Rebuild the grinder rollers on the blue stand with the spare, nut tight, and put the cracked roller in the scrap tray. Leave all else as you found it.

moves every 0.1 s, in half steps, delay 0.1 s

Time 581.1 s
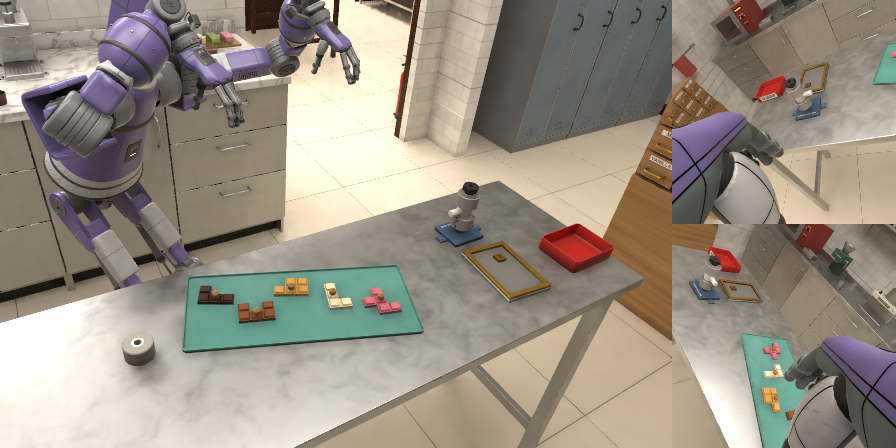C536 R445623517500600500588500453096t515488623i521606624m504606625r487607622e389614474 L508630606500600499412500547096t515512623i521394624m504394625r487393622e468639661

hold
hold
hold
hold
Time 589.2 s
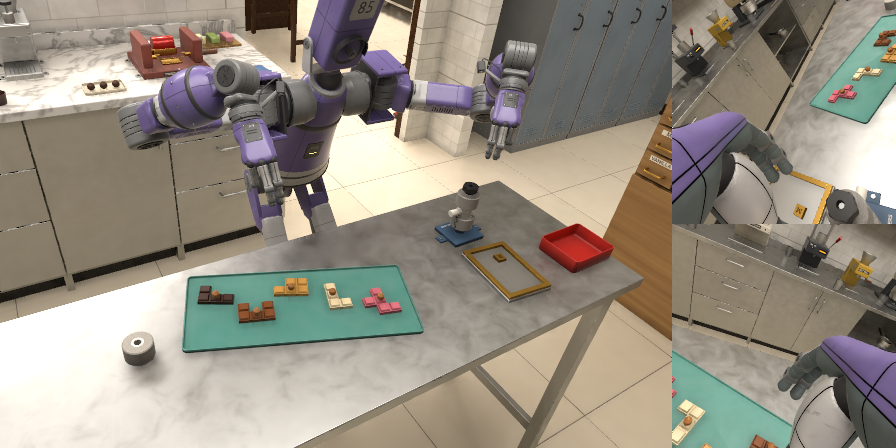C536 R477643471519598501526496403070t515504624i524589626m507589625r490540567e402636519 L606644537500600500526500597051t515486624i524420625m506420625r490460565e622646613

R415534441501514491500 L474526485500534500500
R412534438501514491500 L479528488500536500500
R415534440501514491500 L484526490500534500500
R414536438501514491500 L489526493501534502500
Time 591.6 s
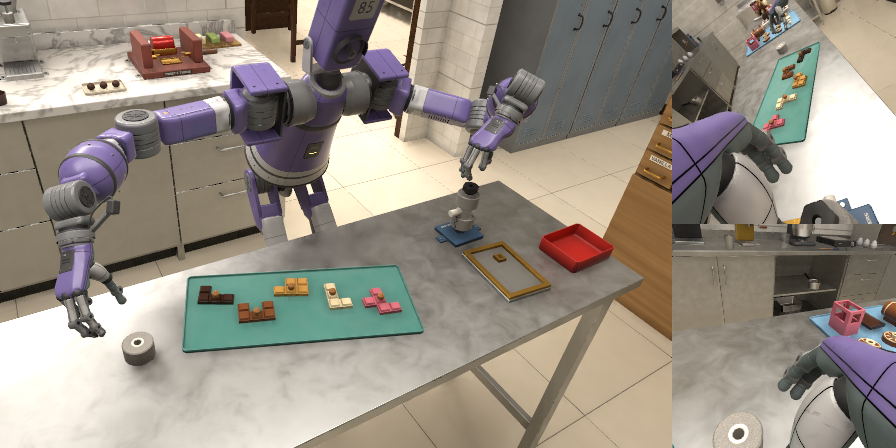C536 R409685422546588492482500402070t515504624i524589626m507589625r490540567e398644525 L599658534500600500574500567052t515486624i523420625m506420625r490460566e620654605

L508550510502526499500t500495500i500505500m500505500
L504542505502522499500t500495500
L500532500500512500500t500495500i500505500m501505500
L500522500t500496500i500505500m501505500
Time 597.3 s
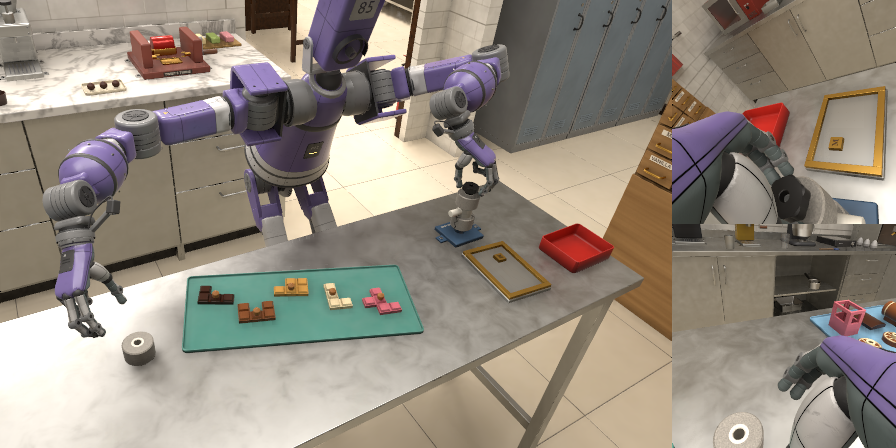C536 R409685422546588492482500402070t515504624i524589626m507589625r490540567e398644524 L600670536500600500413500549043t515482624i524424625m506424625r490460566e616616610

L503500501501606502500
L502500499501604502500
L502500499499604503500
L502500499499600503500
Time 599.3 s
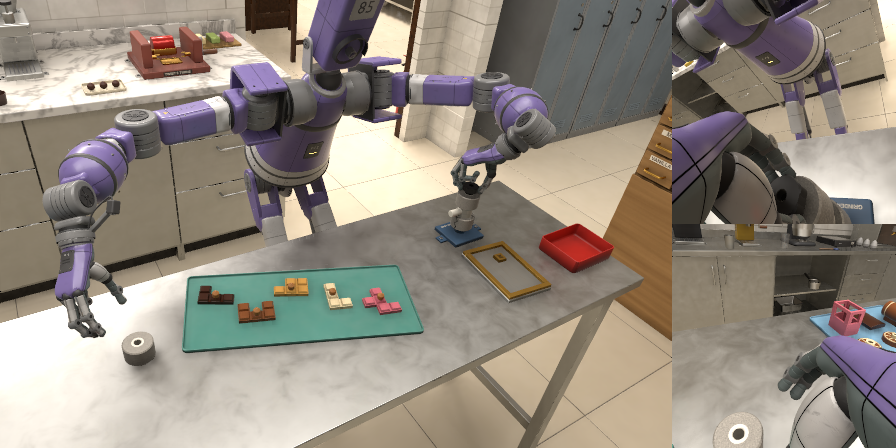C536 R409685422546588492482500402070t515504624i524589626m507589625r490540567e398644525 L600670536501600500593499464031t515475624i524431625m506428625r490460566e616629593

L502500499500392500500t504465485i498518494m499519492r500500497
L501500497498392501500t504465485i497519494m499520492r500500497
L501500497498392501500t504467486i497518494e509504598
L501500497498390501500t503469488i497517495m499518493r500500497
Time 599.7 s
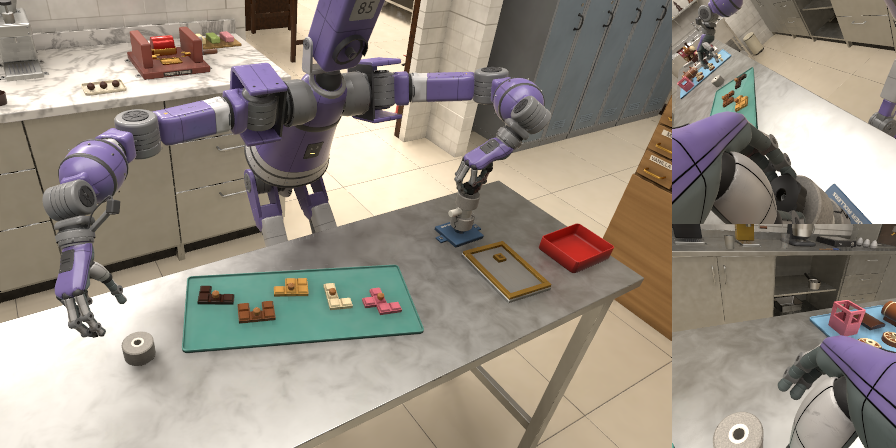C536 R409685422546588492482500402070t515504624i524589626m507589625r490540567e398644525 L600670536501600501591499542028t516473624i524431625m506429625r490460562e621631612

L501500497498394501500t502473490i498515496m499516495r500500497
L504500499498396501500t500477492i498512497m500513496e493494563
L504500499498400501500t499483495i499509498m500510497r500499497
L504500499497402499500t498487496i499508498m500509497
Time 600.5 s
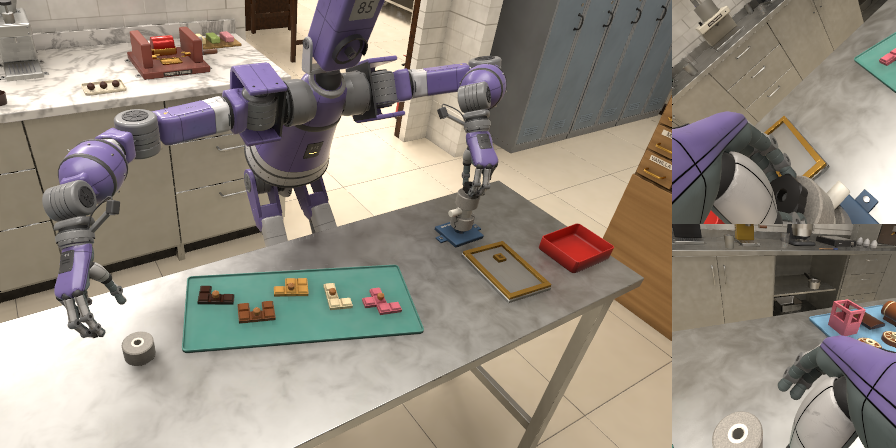C536 R409685422546588492482500402070t515504624i524589626m507589625r490540567e398644525 L599670536499600501452498588029t516475624i524431625m507430625r490458556e620628626

L504500501499392498500t501472490i498514496m499515495
L504500501499392498500t502466487i497517495m499517494e483454403
L505500503501390497500t501467487i498516495m499516494
L505500503501392497500i498516495m499517494e471464404
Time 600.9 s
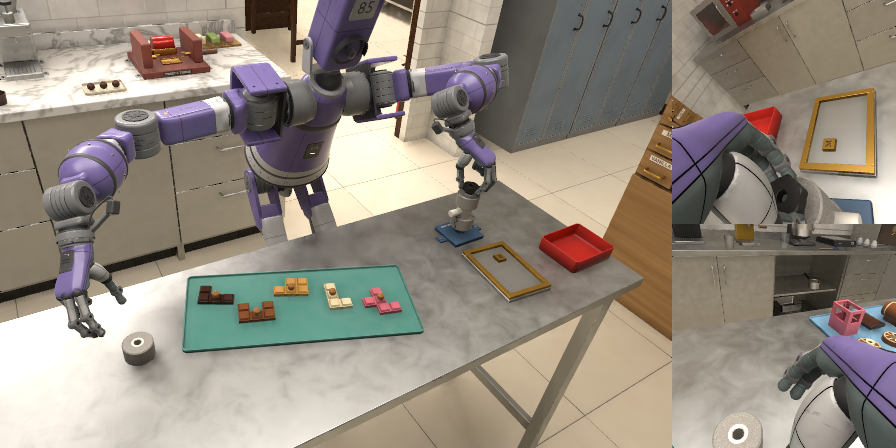C536 R409685422546588492482500402070t515504624i524589626m507589625r490540567e398644525 L600670535499600499407499536028t516475624i524433625m506431625r490457556e618622611

L503500503502394499500t500470489i498514496m499515495e459452414
L503500503502394499500t500473491i498512497m500513496e454450425
L501500504502394499500t500479494i498509498m500510497e453456435
L501500504502428499500t500491498i499504499m500504499
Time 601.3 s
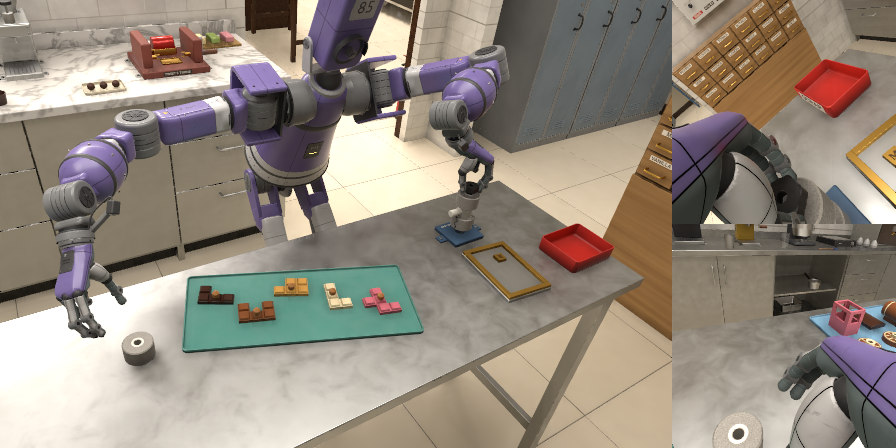C536 R409685422546588492482500402070t515504624i524589626m507589625r490540567e398644525 L600670535499600499414499449028t516475624i524433625m507431625r490457556e608610590

L501500504502476499500t501500500i500500499m499500500e487488487
Lt500501500i500499500m500499500
Li500498500m500498500
Lt500500499i500497500m500497499
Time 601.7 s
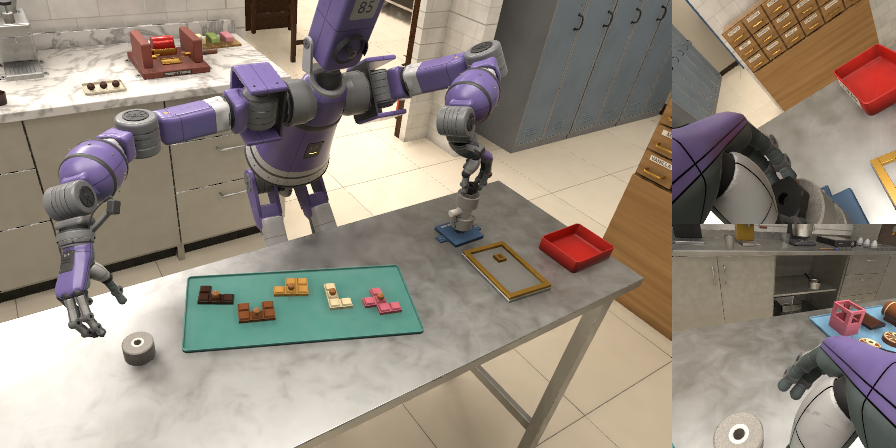C536 R409685422546588492482500402070t515504624i524589626m507589625r490540567e398644525 L600670536500600500420500440033t516479624i524432625m506430625r490457556e606608588

Lt500503499i500495500m500495499
Lt499505500i500494501m500495500r500502505
L500500500500504500500r500501505
L500500500500536500500t499502500r500501505
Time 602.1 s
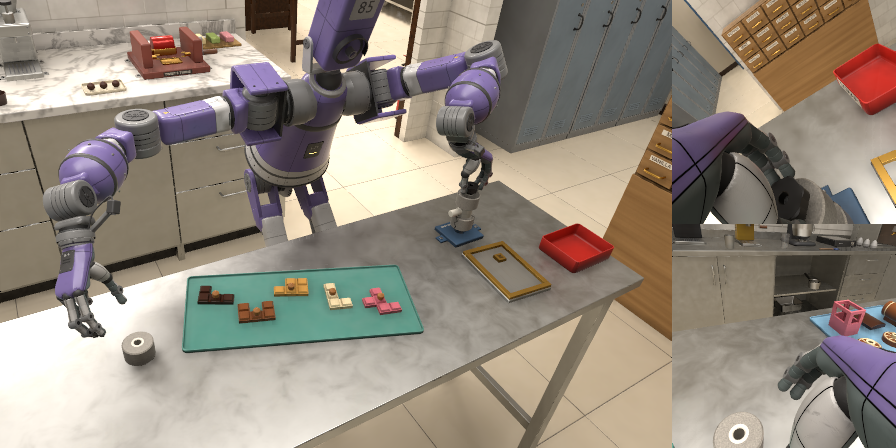C536 R410685422546588492482500402070t515504624i524589626m507589625r490540567e398644525 L600670536500600500419500441042t516483624i524426626m506425625r490459559e606608588

L500500500500576500500t499500500i500499500r500501505
L500500500500598500500r500501505e526502565
L500500500498602501500t500499500r500501504
L498500501500606500500e541542587
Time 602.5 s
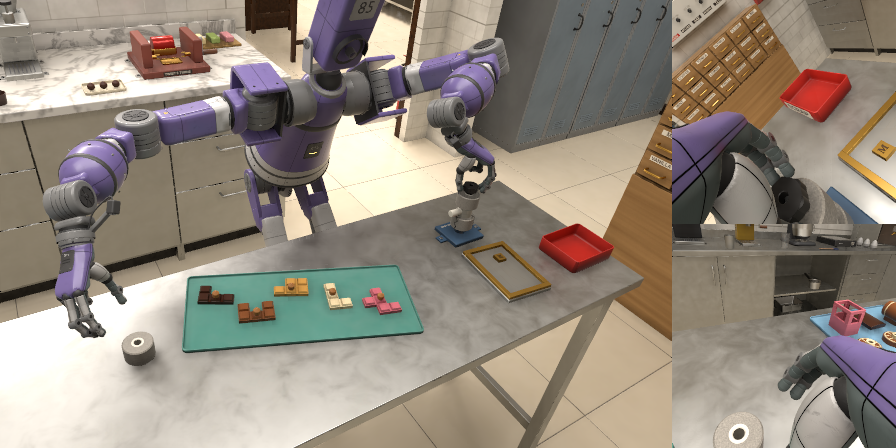C536 R409685422546588492482500402070t515504624i524589626m507589625r490540567e398644524 L600670536500600500400500504043t515483624i524425626m506424625r490460565e612610601

L498500501500604500500e544568589
L500500500501604502500e539580594
L503500501501602502500
L503500501500604500500
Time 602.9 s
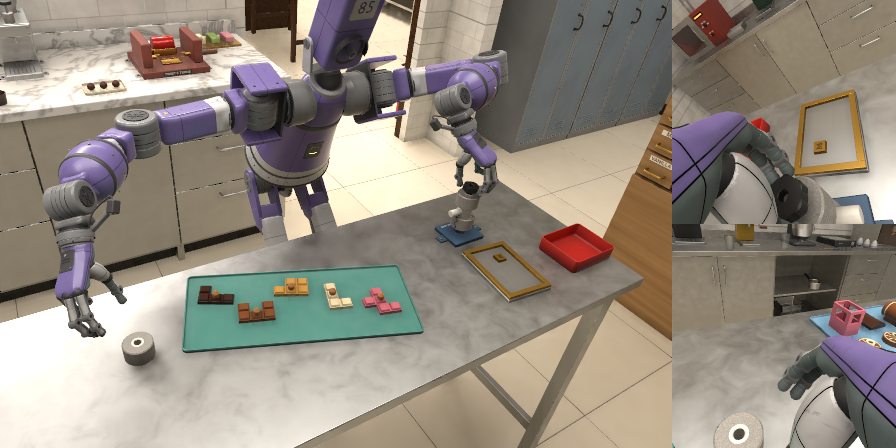C536 R410685422546588492482500402070t515504624i524589626m507589625r490540567e398644525 L600670536499600501425499567043t515482624i524425626m506424625r490460566e619621615

L500500500498604501500
L500500500499600503500
L502502499501598502500
L502500499501600502500
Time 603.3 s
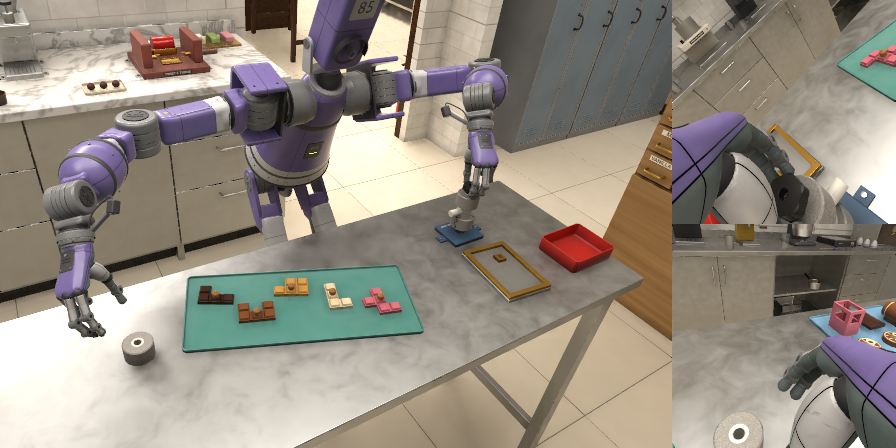C536 R409685422546588492482500402070t515504624i524589626m507589625r490540567e398644525 L600670536501600501493499600043t515482624i524425626m506424625r490460566e620631630

L502500499499598503500e503502482
L499500498498602501500
L499500498500602500500
L500502500500604500500
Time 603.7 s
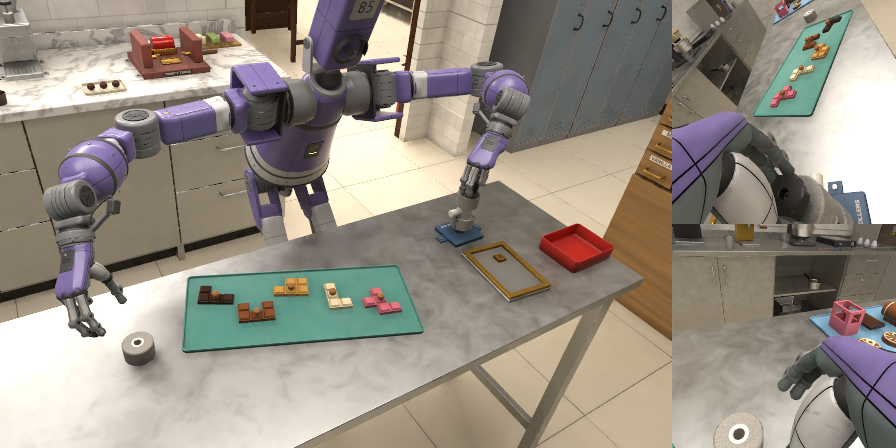C536 R409685422546588492482500402070t515504624i524589626m507589625r490540567e398644525 L600670536500600501571499571043t515482624i524425626m506424625r490460566e621633623

L500500500500604500500i499501500e497494413
L500500500500604500500t500495500i499506500m500505500
L500500500499604498500
L500502500501604497500i500506500m500505500e478490406
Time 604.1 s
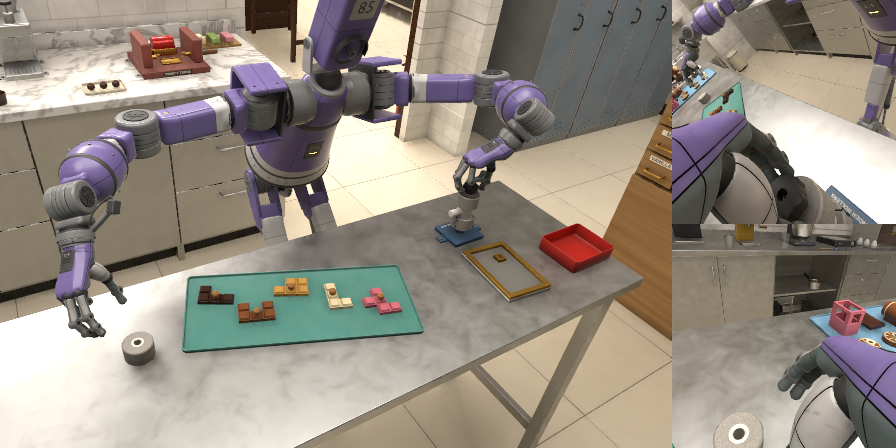C536 R409685422546588492482500402070t515504624i524589626m507589625r490540567e398644525 L600670536500600499600500510038t515480624i523428626m506427625r490460566e620632609

L500500500501604497500t500496500i500501500m500505500
L500498500502578499500m500501500
L502502499502536499500t500497501m500500499
L502502499499482498500t500491498i500507498m500505498
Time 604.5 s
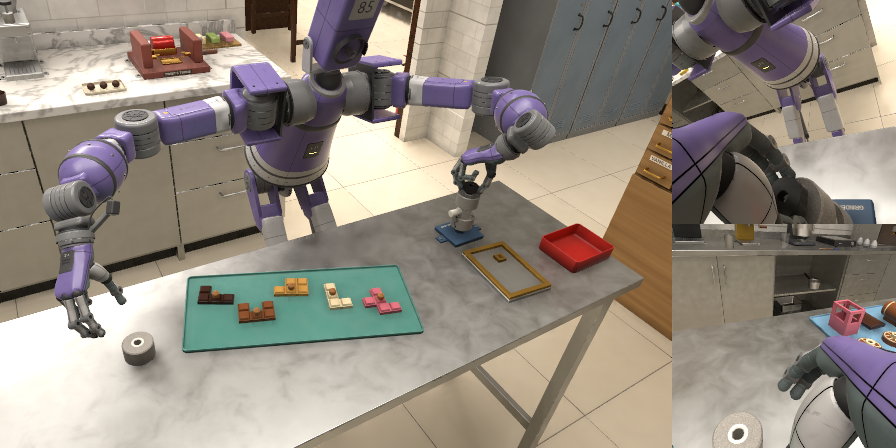C536 R409685422546588492482500402070t515504624i524589626m507589625r490540567e398644525 L600670536499600500586501448033t516477624i523430626m506430626r490460566e616631591

L500500500499428498500t501475492i499516496m500513495r500500497e519502553
L501500502500398500500t504463484i498523493m499521492
L500498500500390500500t504465486i497520494m499519493r500500497e522500600
L500498500500386500500t505467487m499519493r500500497
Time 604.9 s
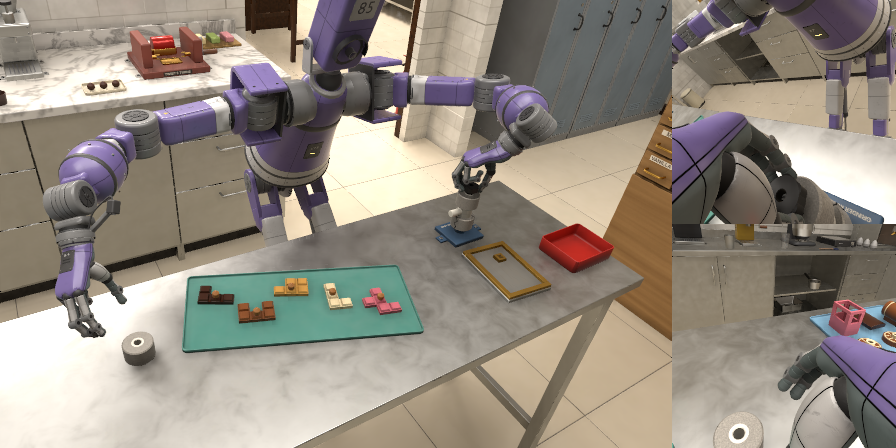C536 R410685422546588492482500402070t515504624i524589626m507589625r490540567e398644525 L600670536501600500599499511028t515474624i525432625m506430625r490460563e620632606

L502498499500388500500t504470489i497517495m500518494
L502498499498388501500t503475492i498515496m500514496r500500497e503500598
L502500499498390501500t502481495i498512497m500511497r500500497
L502500499498394501500t501489497i498508498m499507498
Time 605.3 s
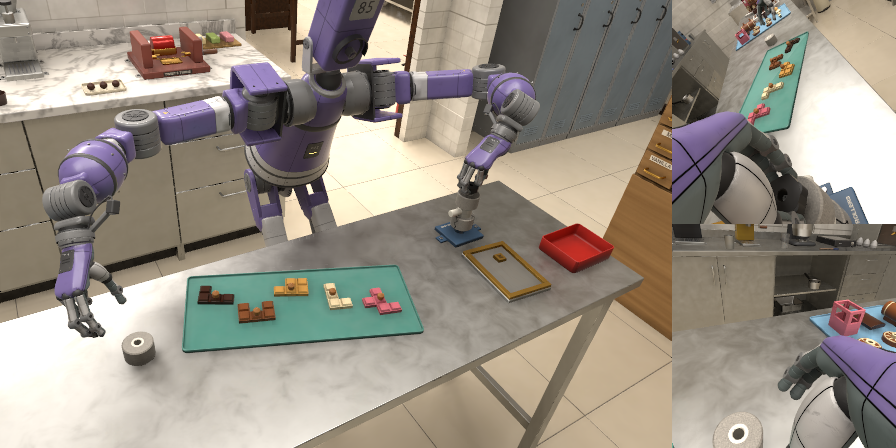C536 R409685422546588492482500402070t515504624i524589626m507589625r490540567e398644525 L600670536500600501567499574028t515474624i525432626m507430625r490460560e621632621

L502500499497400499500t501492498i498506498m499506498r500499497
L502500499499402498500t501495499i498505499m499504499
L503500501500404500500t501493499i499506499m500506499r500499499e497482503
L503500501500402500500t501486497i499509498m500508498r500498500e499482479
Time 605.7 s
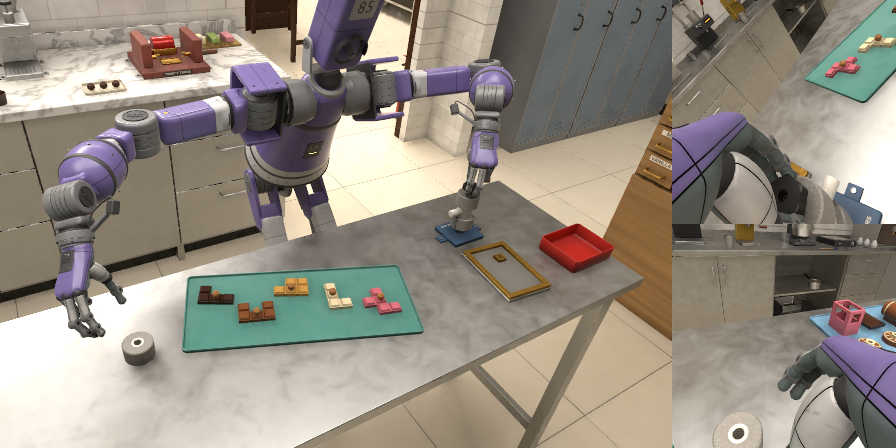C536 R409685422546588492482500402070t515504624i524589626m507589625r490540567e398644525 L600670536500600501499499600030t516476624i524431625m506430625r490459557e620632631

L503500501499396498500t501478494i498513497m500512496
L503500501499390498500t501479494
L503500501500388500500t501481495i498512497m499511497r500500499
L503500501500388500500t500483495i498511497m499509497e484456400
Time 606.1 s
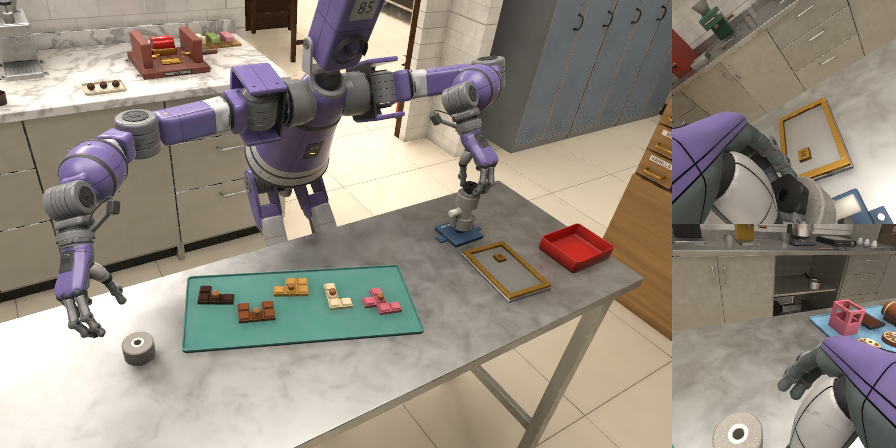C536 R409685422546588492482500402070t515504624i524589626m507589625r490540567e398644525 L600670536499600500421499562029t517476624i524432626m507431625r490457557e620625617

L503500501502388499500t500484496i498509498e475454397
L503500501502388499500t500486497m500507498e466454402
L501500502501392497500i499508498m500506498e457450415
L501500502501392497500t500488497i499506498m500505498e453446429
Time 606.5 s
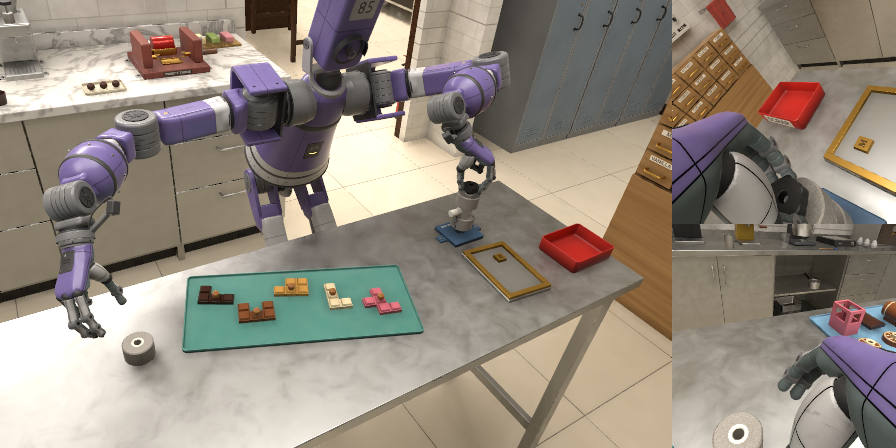C536 R409685422546588492482500402070t515504624i524589626m507589625r490540567e398644525 L600670535499600500401499483029t516477625i524433626m506432625r490457556e612614596

L501500502499432498500t500495499i500502499m500502499
Lt501500500i500499500m500499500
Lt501501500i500498500m500499500
Lt500501500i500498500m500498500
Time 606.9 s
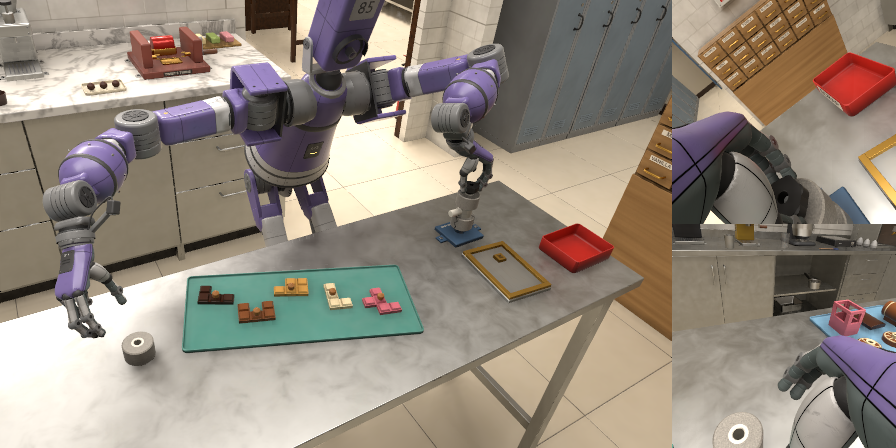C536 R410685422546588492482500402070t515504624i524589626m507589625r490540567e398644525 L600670536500600500411500454032t516478625i524432625m506431625r490457556e609611591

L500500500500502500500t500501500i500497500m500497500
Lt500504500i500494500m500495500r500500501
Lt499505500i500494500m500495500r500501505
Lt499503500
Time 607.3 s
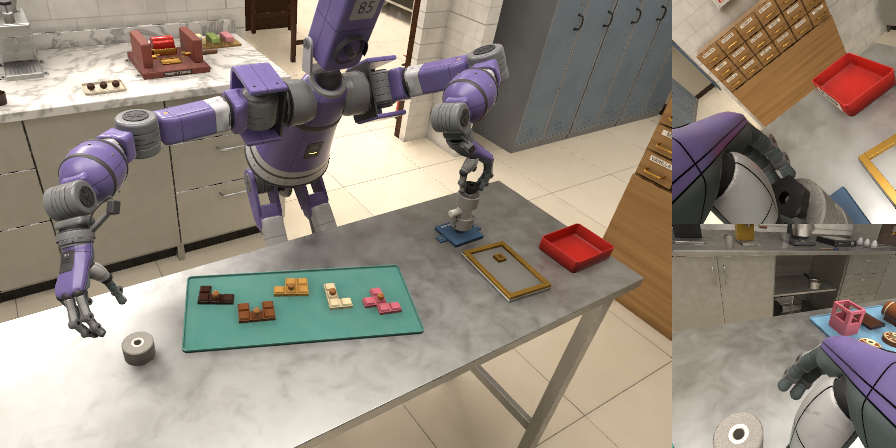C536 R410685422546588492482500402070t515504624i524589626m507589625r490540567e398644525 L600670536500600500411500455041t516482625i524426625m506426625r490458557e609611591

Lt499500500r500501505
L500500500500526500500r500501505e503494516
L500500500501570502500r500501505
L500500500500600500500
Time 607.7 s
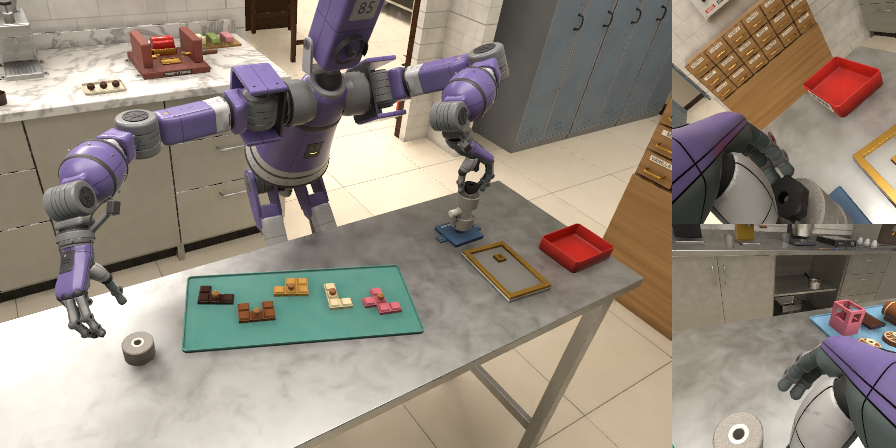C536 R409685422546588492482500402070t515504624i524589626m507589625r490540567e398644524 L600670536499600500402499478043t516482625i524424625m506424625r490459564e610611595

L500500500500610500500
L500500500500610500500e540554596
L500500500500610500500
L501500502498610501500
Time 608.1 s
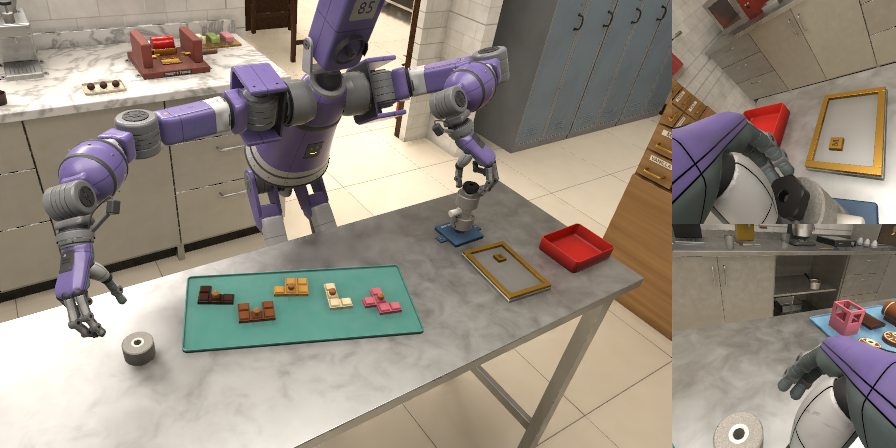C536 R409685422546588492482500402070t515504624i524589626m507589625r490540567e398644525 L600670536500600501418500558043t515482625i524424625m506424625r490459566e618620615

L501498502499608503500
L501500502501608502500
L502500499500602500500
L501500497499598503500
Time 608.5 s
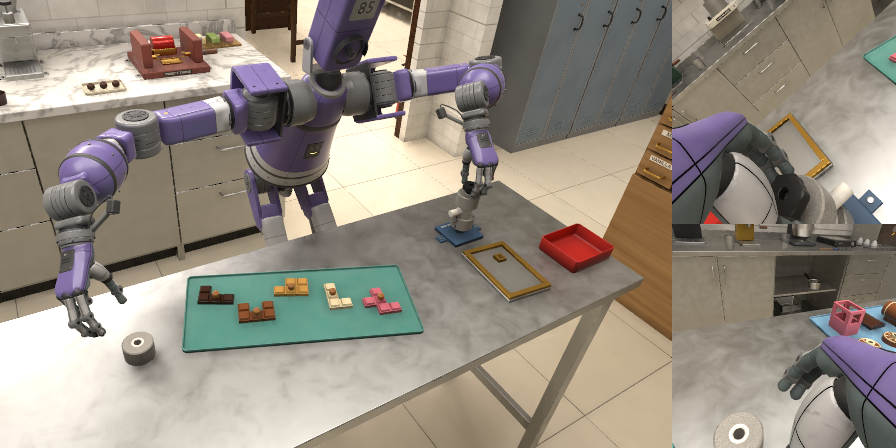C536 R409685422546588492482500402070t515504624i524589626m507589625r490540567e398644525 L600670536501600501485499599043t515482625i524424625m506424625r490459566e620630630

L502500499499596503500
L502500499498598501500
L502502499500602500500
L499502498500608500500
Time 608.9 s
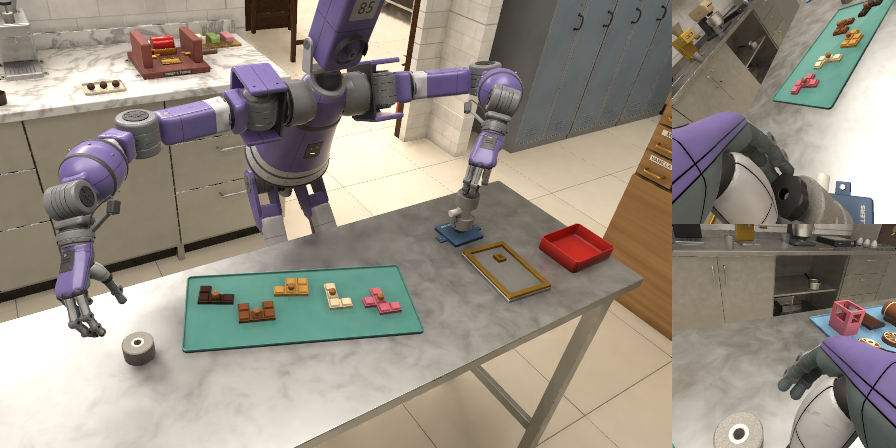C536 R410685422546588492482500402070t515504624i524589626m507589625r490540567e398644525 L600670536500600500546500589043t515482625i524424625m506424625r490459566e621633629

L499500498500612500500
L500500500500610500500t500497500i500502500m500502500
L500500500500612500500t500494500i500505500m500505500e489494396
L498502501502614499500
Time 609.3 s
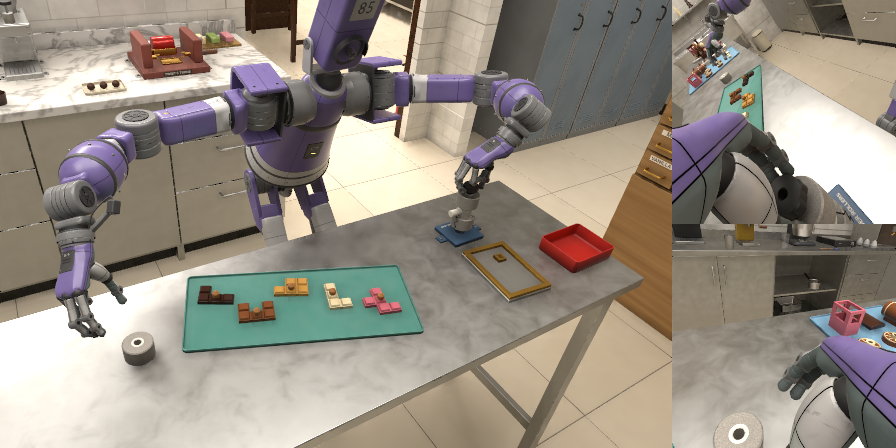C536 R409685422546588492482500402070t515504624i524589626m507589625r490540567e398644525 L600670536500600500597500526041t516481625i524425625m506425625r490459566e621634613

L498502501501612497500t499495500i500505500m500505500e475494399
L500502500501606497500t500497499i499502500m500502500
L500500500501580497500t501481495i499509498m500508497r500500499e474482441
L500500500501538497500t503466487i498516495m499515493r500500497e486474475
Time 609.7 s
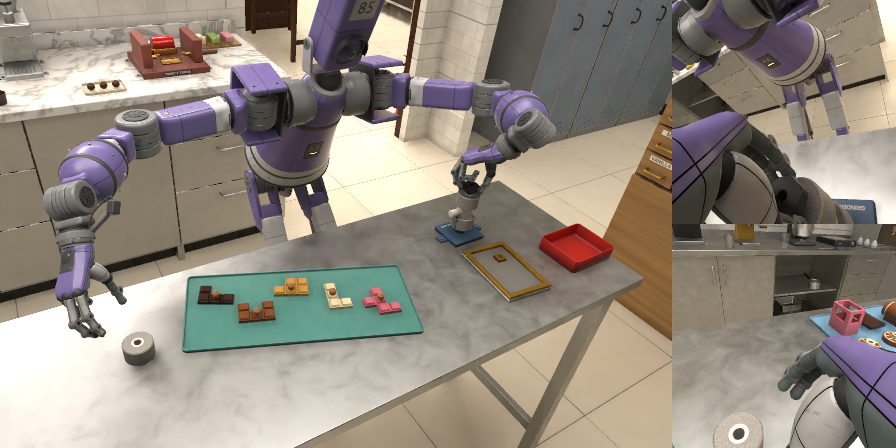C536 R409685422546588492482500402070t515504624i524589626m507589625r490540567e398644525 L600670536499600500586501448032t516477625i524430625m506429625r490459566e616633592

L501498502501478497500t503460483i498519494m499518492e502478514
L501498502501422497500t502465486i498517495m499516494r500500497
L501498502499396498500t502468488i498515496m500515495r500500497
L500498500500390500500t502471490i498513496m500514495e525506595
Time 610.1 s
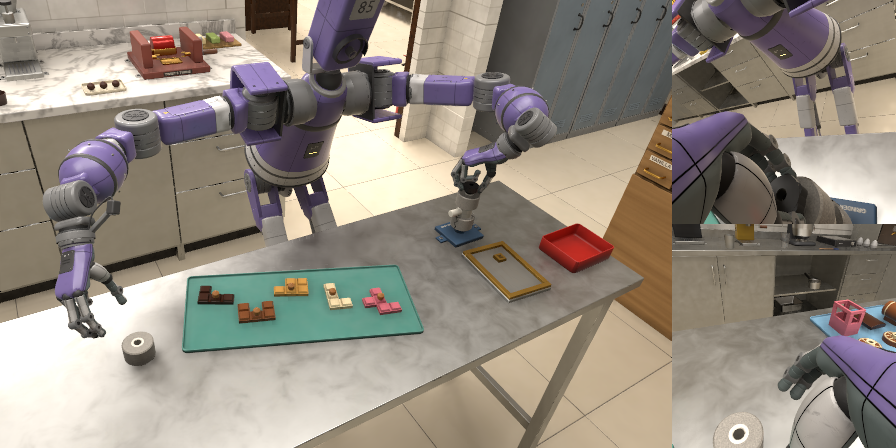C536 R410685422546588492482500402070t515504624i524589626m507589625r490540567e398643524 L600670536501600500597499474028t515474624i524432625m505430624r490459562e616629594

L500498500500390500500t503473491m500513496r500500497
L500498500498392501500t503477493i498511498m500511497r500500497e512498599
L502498499497392499500t502482495i498508498m500509497
L502498499498392501500t502485496i498507498m500507498r500499497
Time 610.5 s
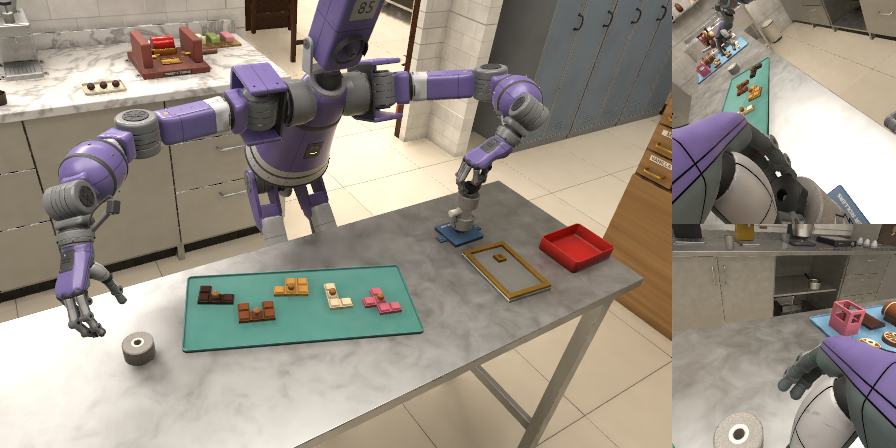C536 R409685422546588492482500402070t515504624i524589626m507589625r490540567e398644525 L600670536501600501585499553028t515474624i524431625m506430625r490459559e621630615

L502500499498396501500t501488497i498506498m500506498
L502500499500398500500t501486497m500508498
L502498499500402500500t501481495i499510498m500510497r499498499e494488532
L502498499500402500500t501475492i498513497m500513496
